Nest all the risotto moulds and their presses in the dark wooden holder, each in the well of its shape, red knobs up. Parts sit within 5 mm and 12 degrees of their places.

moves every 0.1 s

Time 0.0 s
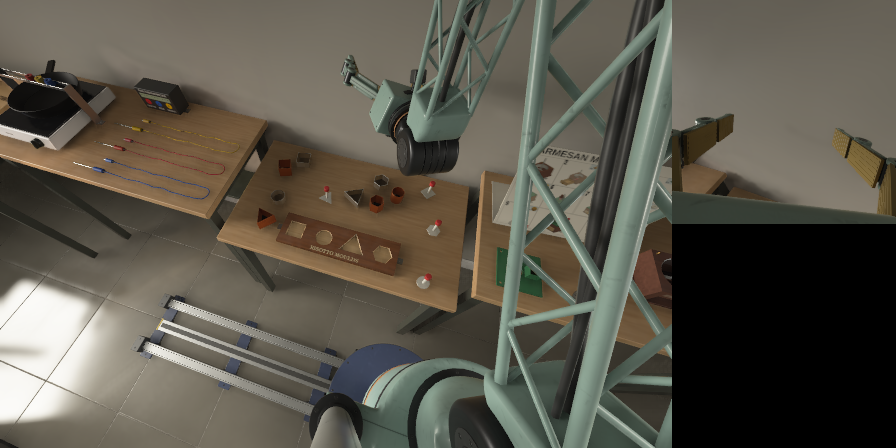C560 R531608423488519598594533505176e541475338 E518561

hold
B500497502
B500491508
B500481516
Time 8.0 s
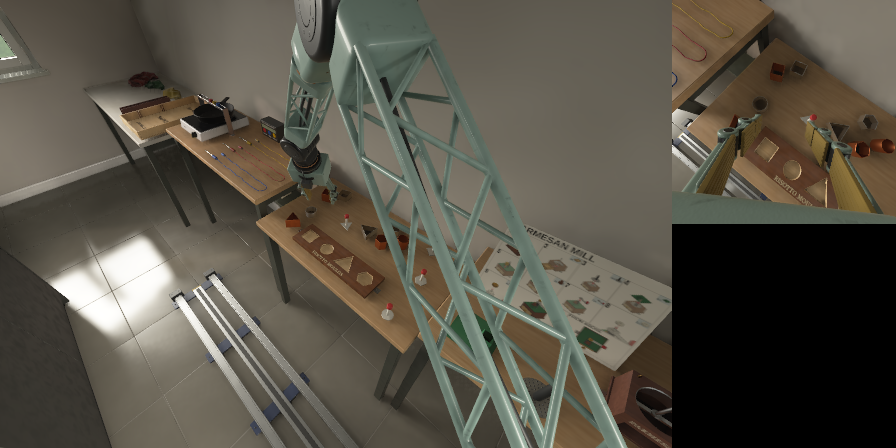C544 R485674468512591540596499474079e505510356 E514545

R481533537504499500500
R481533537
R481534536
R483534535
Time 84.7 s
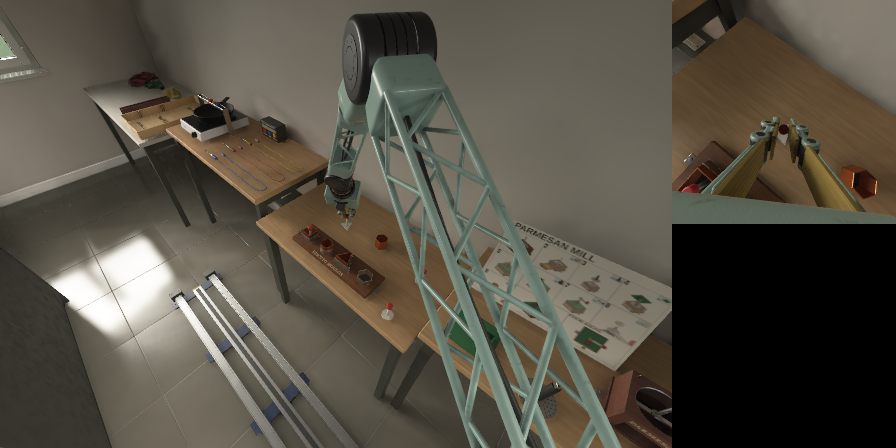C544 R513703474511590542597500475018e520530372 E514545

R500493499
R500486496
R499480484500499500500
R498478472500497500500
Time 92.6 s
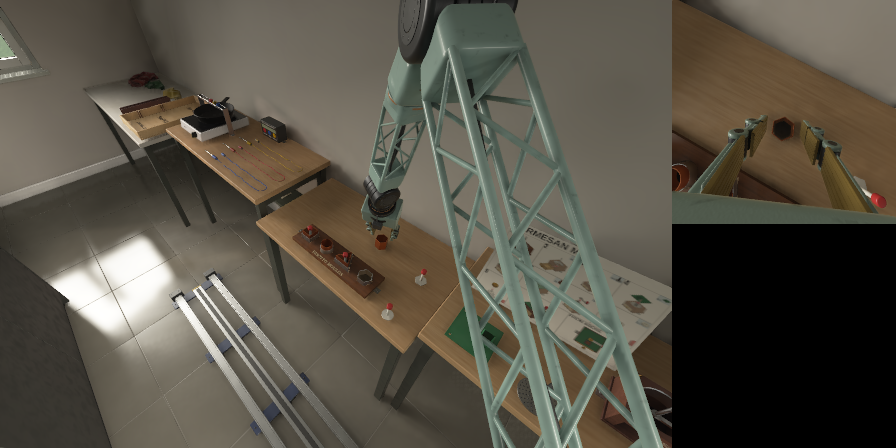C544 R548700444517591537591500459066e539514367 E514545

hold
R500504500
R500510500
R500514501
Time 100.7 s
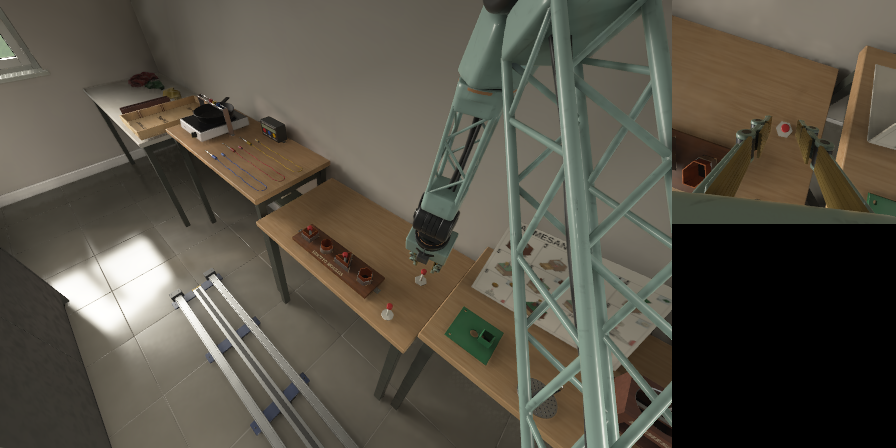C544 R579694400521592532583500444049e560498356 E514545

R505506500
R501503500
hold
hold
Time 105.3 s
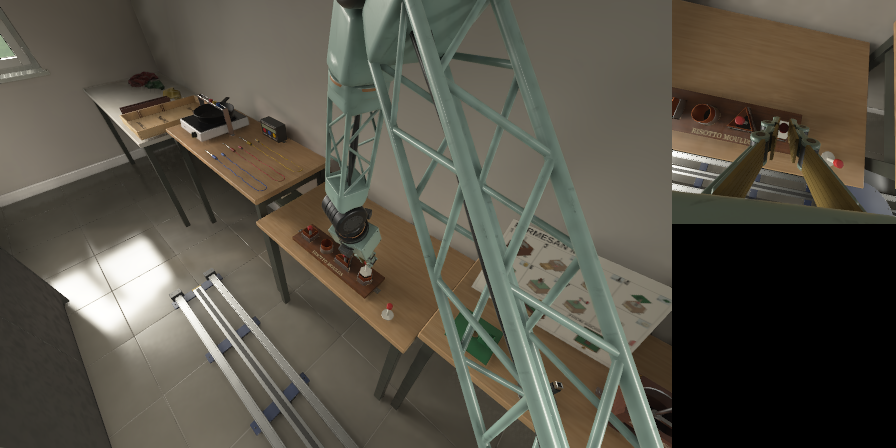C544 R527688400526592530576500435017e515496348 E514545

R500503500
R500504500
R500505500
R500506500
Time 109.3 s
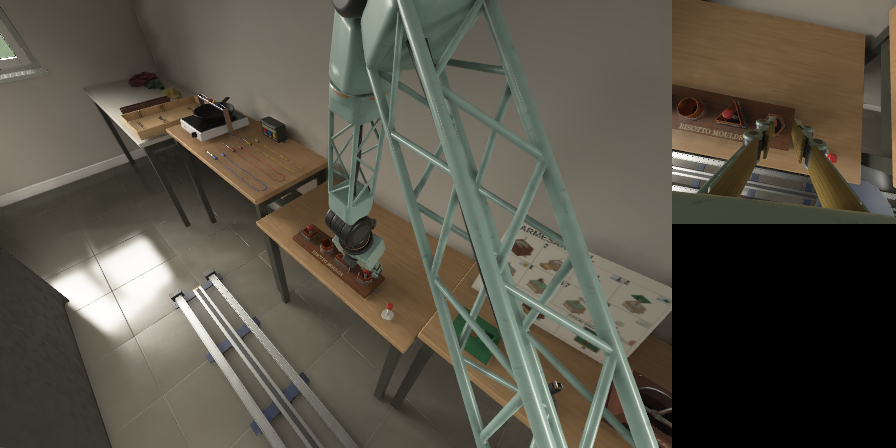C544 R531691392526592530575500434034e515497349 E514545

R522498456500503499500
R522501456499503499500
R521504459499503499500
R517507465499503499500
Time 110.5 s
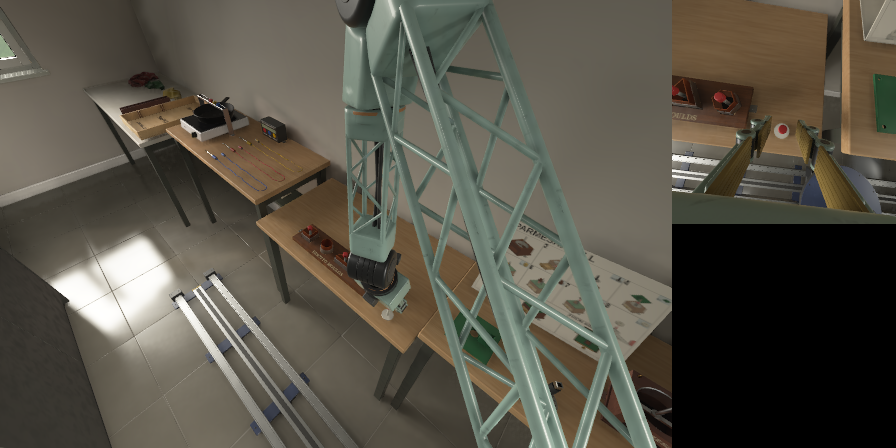C544 R544695366529591529571500430050e516501352 E514545

R500505500
R500510500
R500515500
R499515500
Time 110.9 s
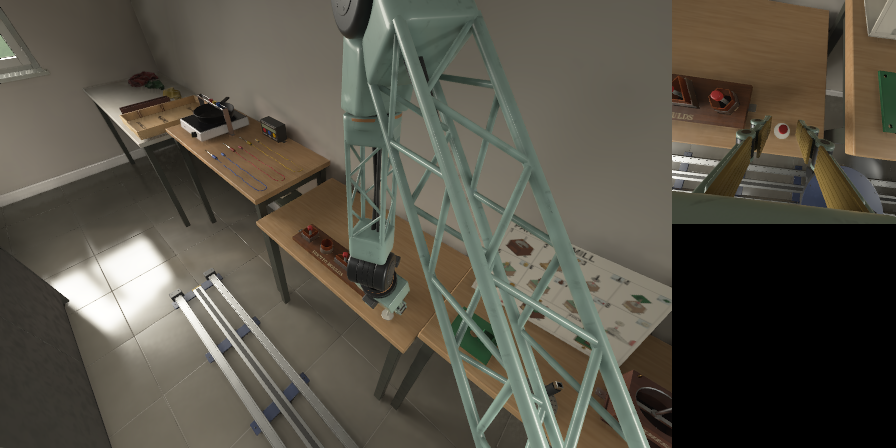C544 R544699366529591528571500430050e516505356 E514545

R499511500
R500505500
hold
R500501500
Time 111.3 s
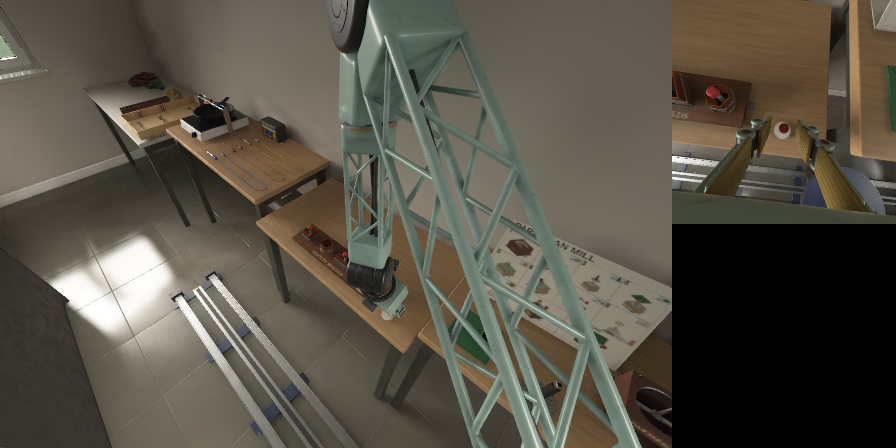C544 R544702366529591528571500430050e515508358 E514545

hold
R500500500500500500461
hold
hold
hold
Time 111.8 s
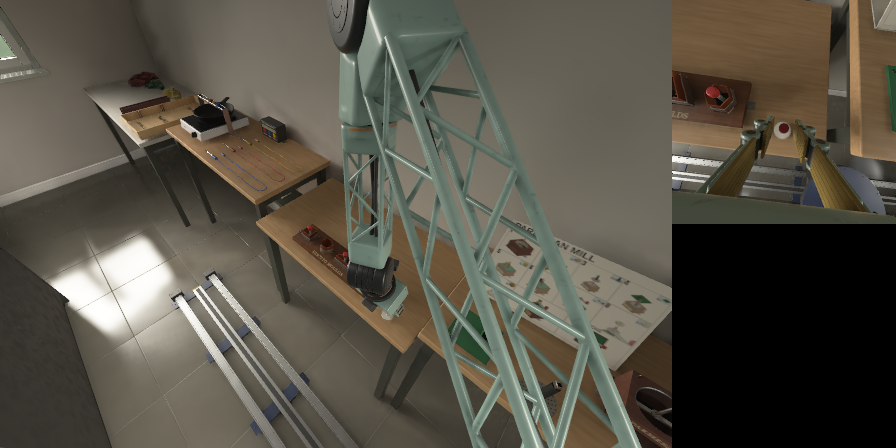C544 R544702366529591528571500430033e515508358 E514545

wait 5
R500500500500500500504
hold
hold
hold
hold
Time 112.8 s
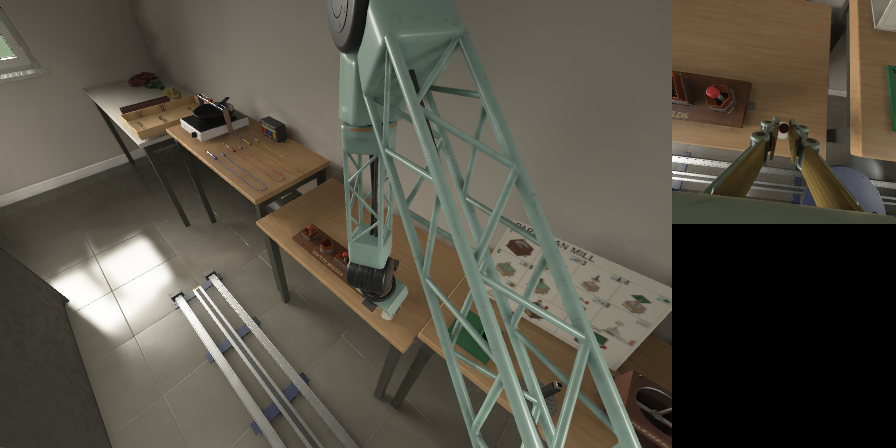C544 R544702366529591528571500430017e515508358 E514545

R500493500
R499483502
R494471508500499500500
R487464516500498500500
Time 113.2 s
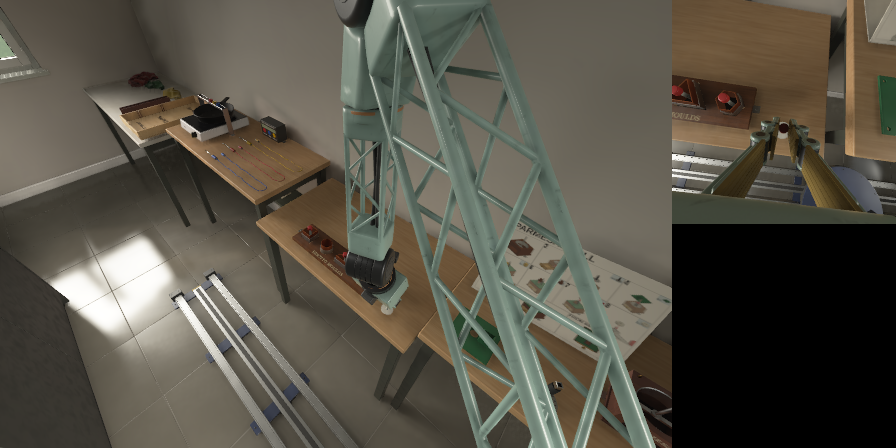C544 R542693368528591529572500431017e516500352 E514545

R480465526500496500500
R474471535500495500500
R470479541500495500500
R468484543501494500500
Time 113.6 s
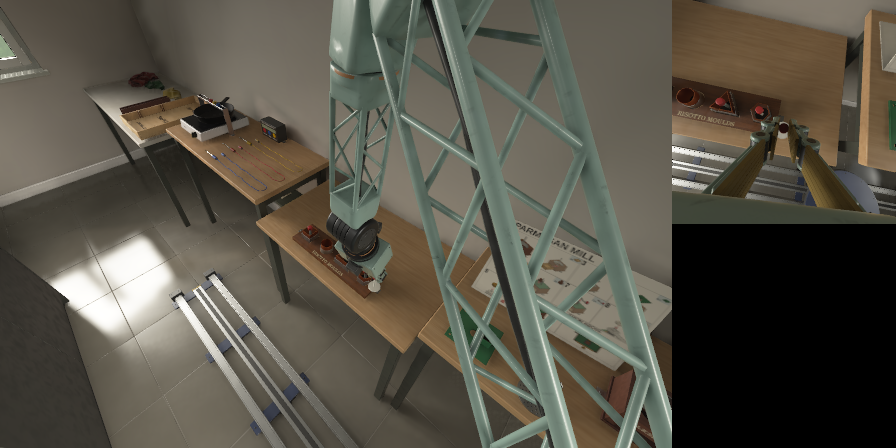C544 R530682384527592530576499436017e515488341 E514545

R468488544501493501500
R468490544501493501500
R468492545502493501500
R467494545502493501500
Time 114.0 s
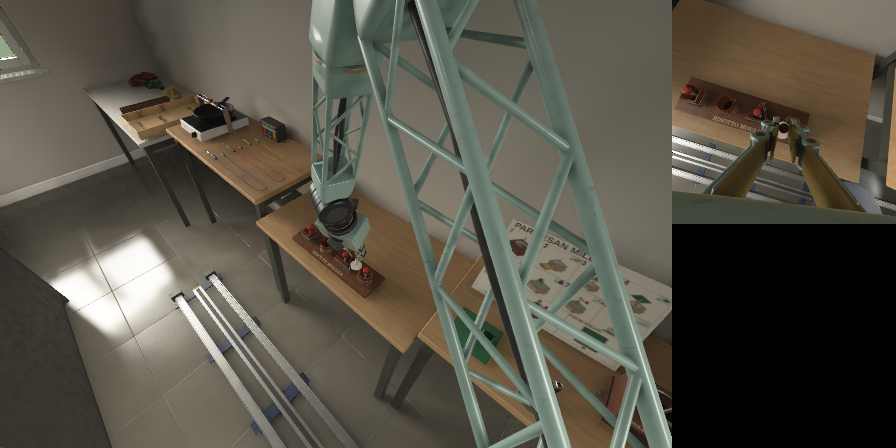C544 R516678403524592532582498443017e511488340 E514545

R468495545502493501500
R468497545502493501500
R468500546502493501500
R468503545502493500500
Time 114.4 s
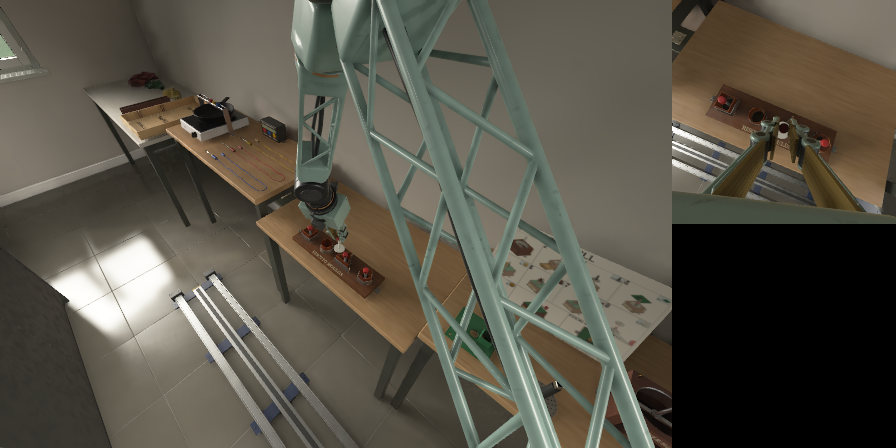C544 R501678422520592533587498451017e506494343 E514545

R470508543502493500500
R474514537502494501500
R483519527503496501500
R491521515
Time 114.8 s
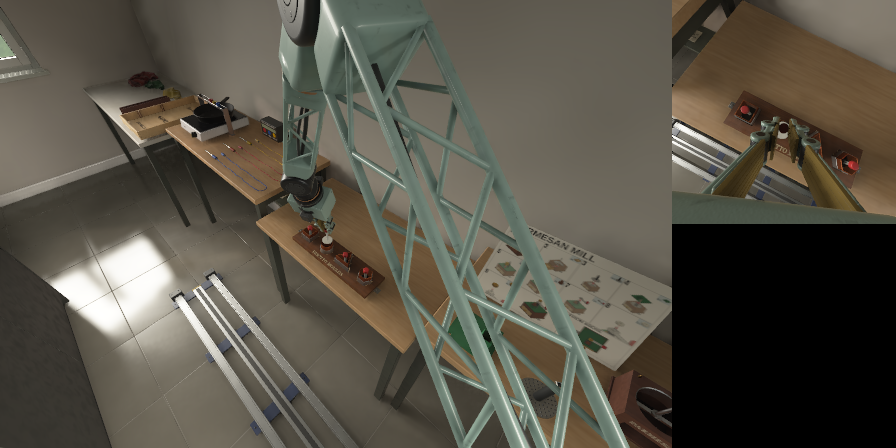C544 R491684435518592535590498457017e501504350 E514545

R497516507502498501500
R501509502
R502503499
hold
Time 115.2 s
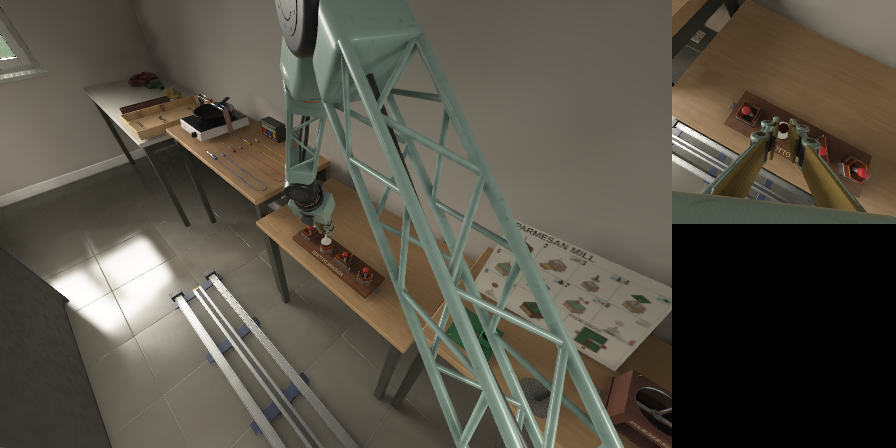C544 R491688437517592537591500458018e500508352 E514545

hold
R501501499
hold
hold
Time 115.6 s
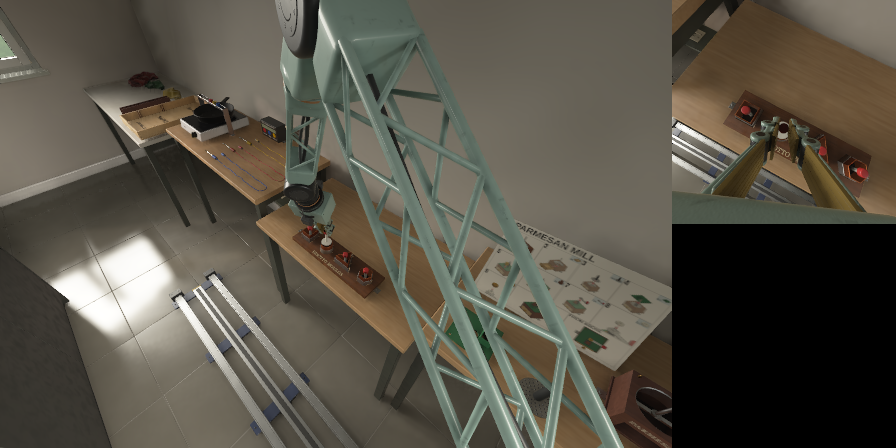C544 R491688436517592536591500458018e500508352 E514545

R500501500
R500503500
R500504500
R500505500
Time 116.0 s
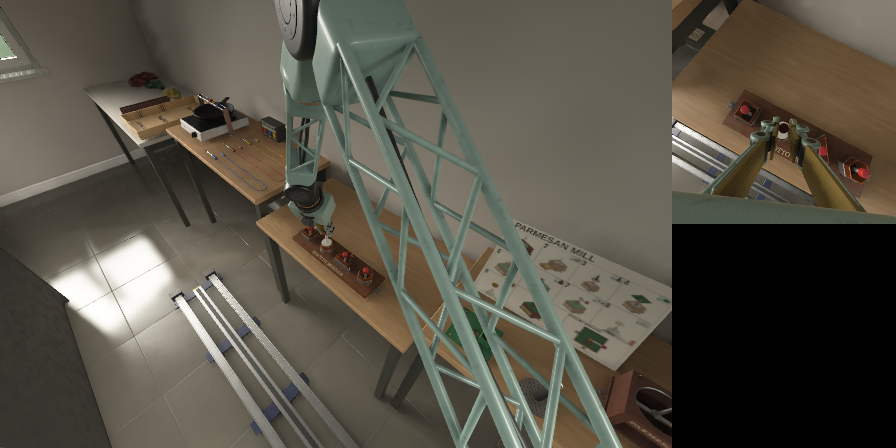C544 R491689436517592536591500458018e500509353 E514545

R500505500
R500505500
R500504500
R500504500
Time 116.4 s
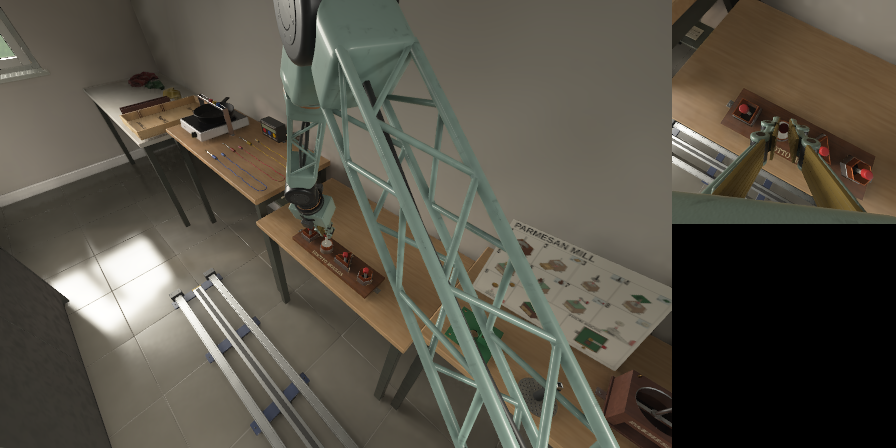C544 R491691436517592536591500458018e500510354 E514545

R500505500
R500505500
R500505500
R500505500
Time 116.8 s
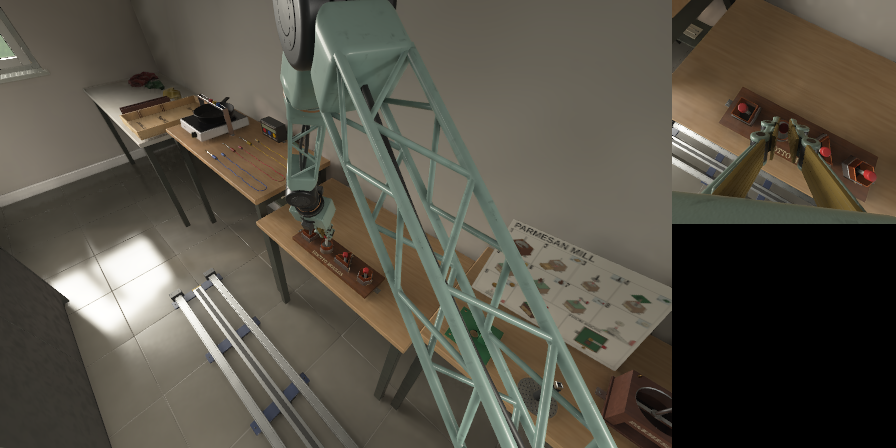C544 R491694436517592536591500458018e499512355 E514545

R500505500
R500505500
R500505500
R500505500
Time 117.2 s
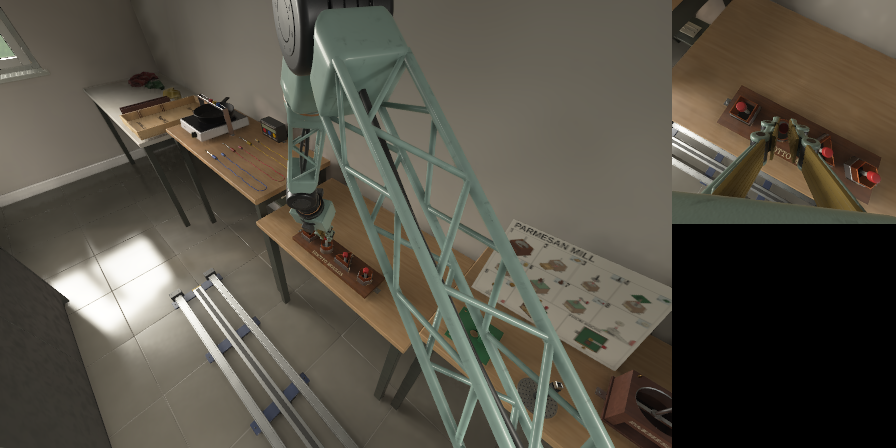C544 R491696436517592536591500458018e499514356 E514545

R500505500
R500505500
R500505500
R500505500
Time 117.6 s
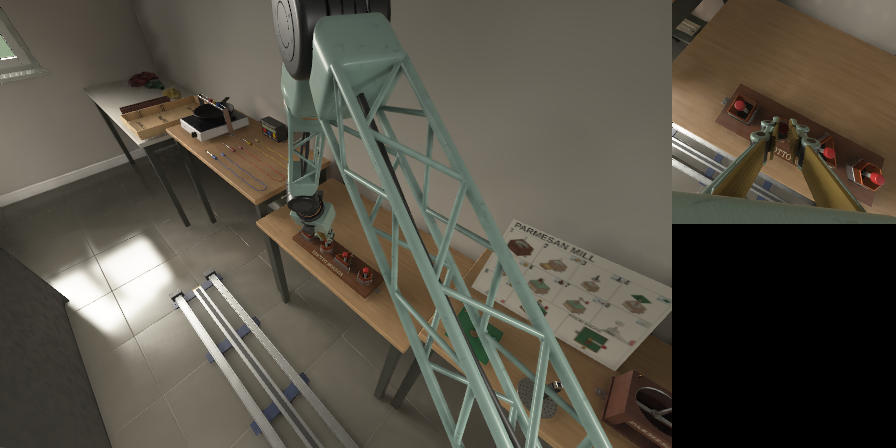C544 R491698436517592536591500458018e498515357 E514545

R500505500
R500505500
R500505500
R500504500
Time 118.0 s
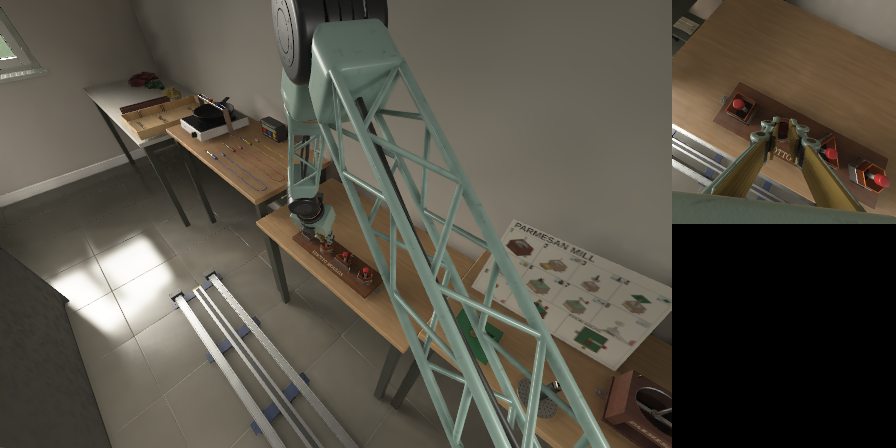C544 R491700436517592536591500458018e498517358 E514545

R500503500
hold
hold
R500500500
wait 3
R500500500500500500516
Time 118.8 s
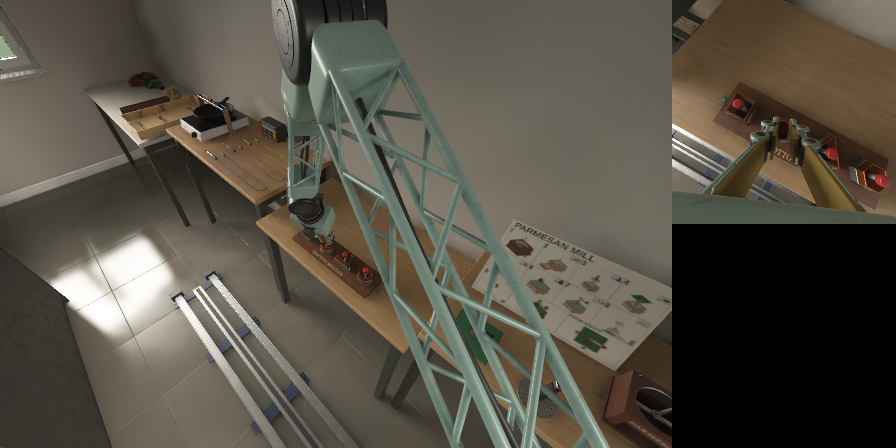C544 R491701436517592536591500458018e498517358 E514545

hold
hold
hold
hold
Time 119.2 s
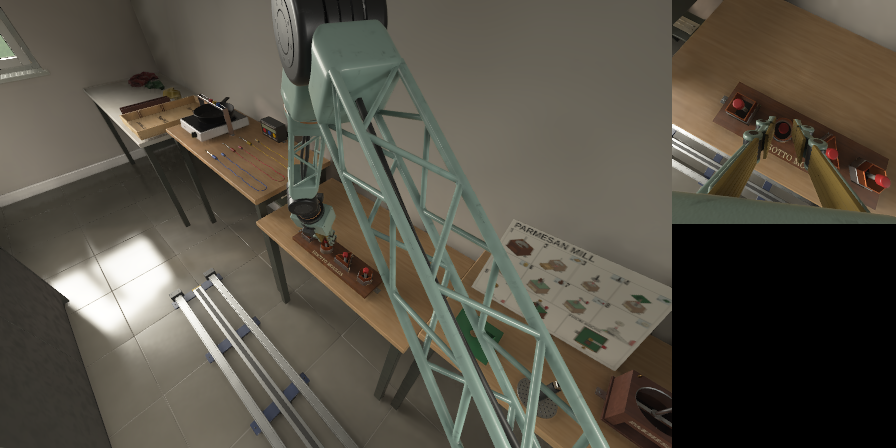C544 R491701436517592536591500458034e498517358 E514545

hold
R500498500
R500494500
R501486499
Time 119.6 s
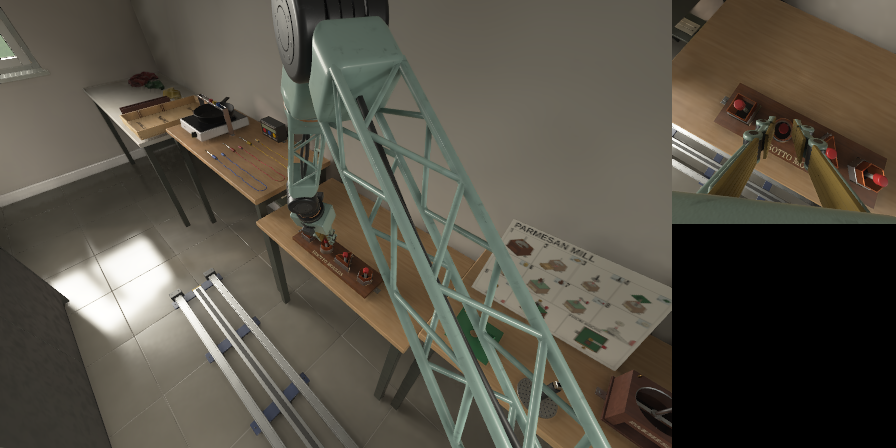C544 R491699436517592536591500458034e498516357 E514545

R501474496
R502464492500500500540
R504459488500500500540
R505459487500501500540
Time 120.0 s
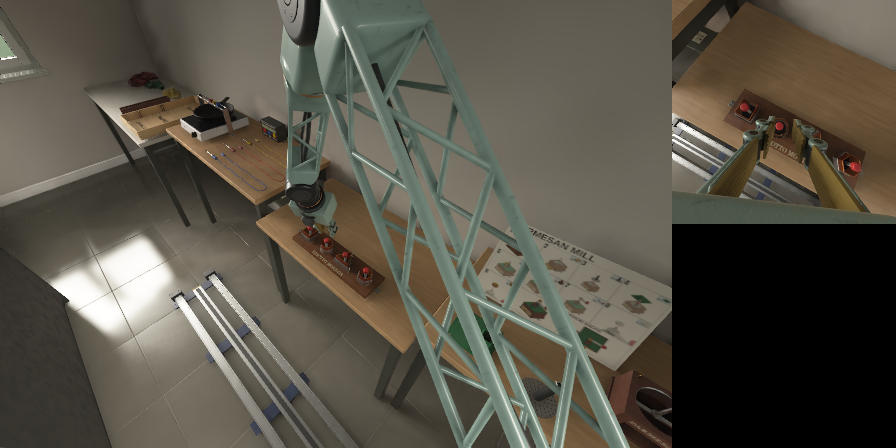C544 R492683432517591537591501459039e501504350 E514545

R505463487499501499540
R504469488499500499540
R503476490499500499530
R502483493
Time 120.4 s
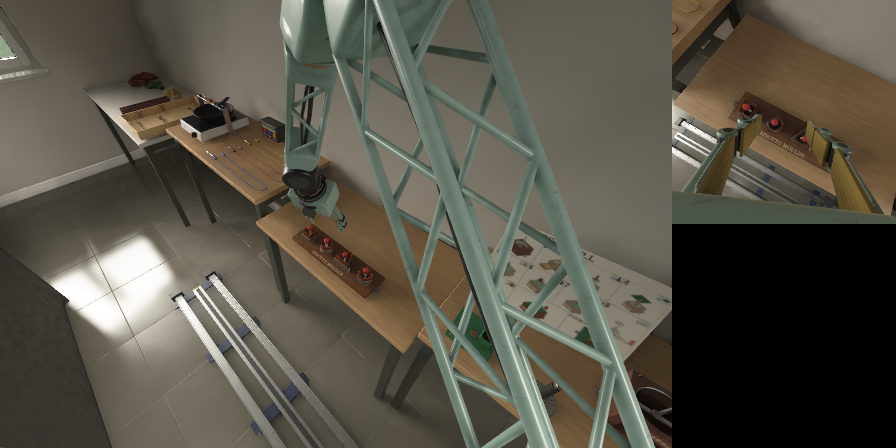C544 R494669428517591537591500458090e504493341 E514545

R501492496
R501498498
hold
hold
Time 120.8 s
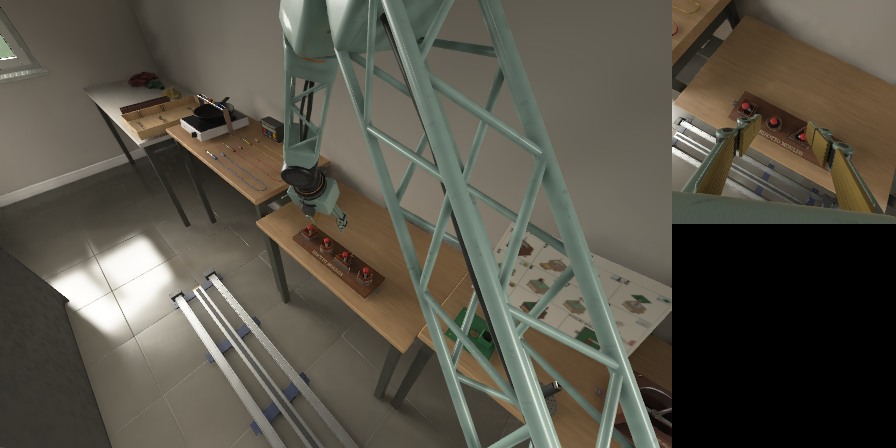C544 R494668427517591537591499458090e505491339 E514545

hold
hold
hold
hold
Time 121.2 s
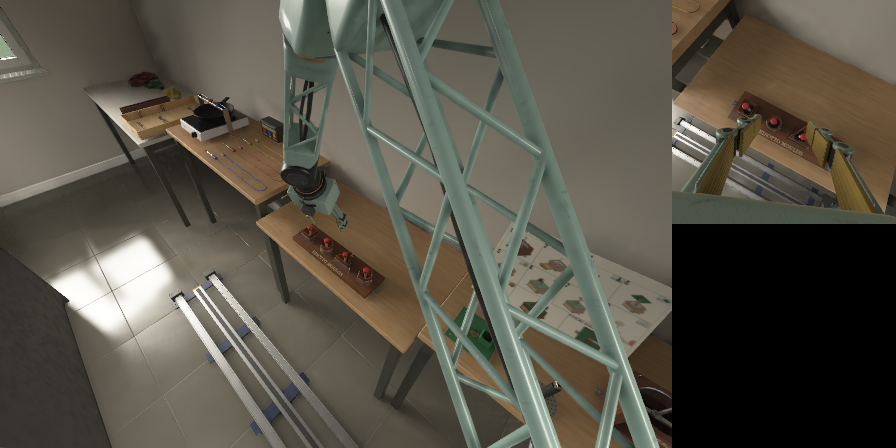C544 R494668427518591537591499458090e505491339 E514545

hold
hold
hold
hold
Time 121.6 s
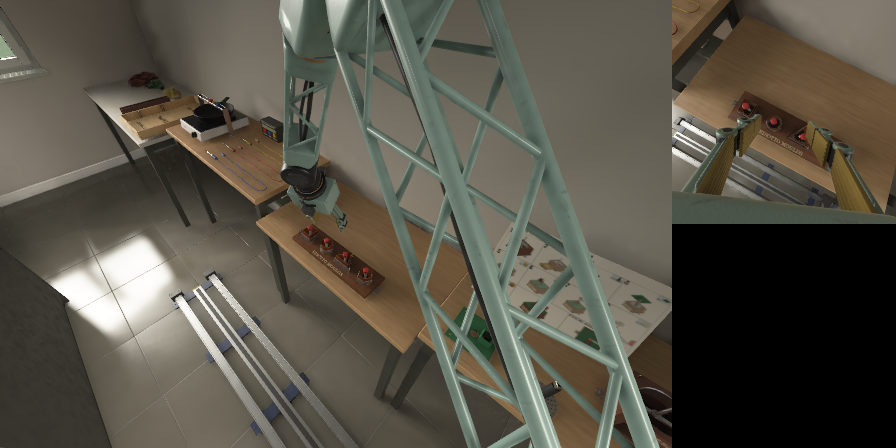C544 R494668427518591537591499458090e505491339 E514545

done
